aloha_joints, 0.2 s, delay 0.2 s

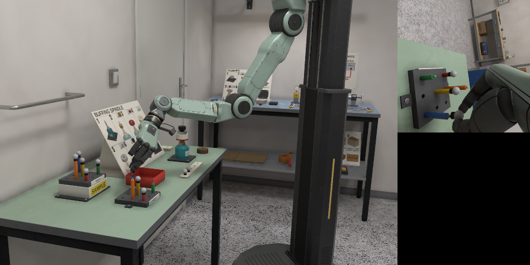R joints -10 27 72 36 -63 -99, 746 229 109, 58 2 -81, -2 100 1, 4, tips 20 40 148, 21 73 150, 9 54 78, -14 51 69. Torso joints 690. Base. Camera 831 1620 523, -22 -95 -21, -97 22 2
[-0.183, 0.468, 1.261, 0.627, -1.104, -1.726, 0.03, 0.020, 0.040, 0.148, 0.021, 0.073, 0.150, 0.009, 0.054, 0.078, -0.014, 0.051, 0.069, 0.690, 0.000, 0.000, 0.000]

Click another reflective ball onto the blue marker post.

[-0.179, 0.469, 1.256, 0.632, -1.102, -1.734, 0.00, 0.021, 0.045, 0.147, 0.022, 0.066, 0.149, 0.009, 0.054, 0.078, -0.013, 0.050, 0.070, 0.690, 0.000, 0.000, 0.000]
